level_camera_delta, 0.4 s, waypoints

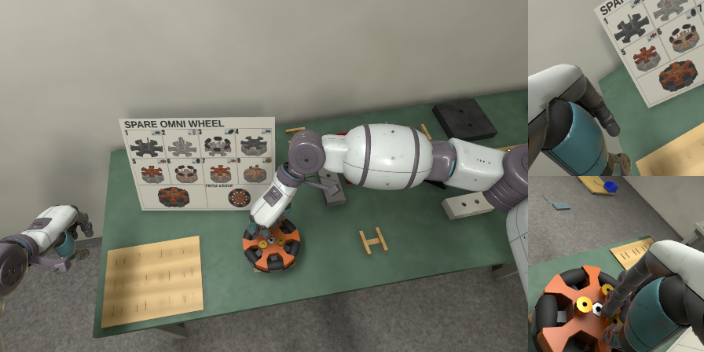R -10 802 314, -5 100 -3, -78 -6 -63, 9, tips 20 40 153, 35 67 155, 8 71 155. L -437 698 243, 0 100 0, 13 0 -99, 14, tips 21 -34 153, 23 -82 155, 8 -54 93. Base. Camera 1687, -3 86 51, 100 3 0

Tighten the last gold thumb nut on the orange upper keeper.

R498500499499546500491t504525492i497490496m499488494 L500500500499500501499t500500500i500500500m500500500 B500500500
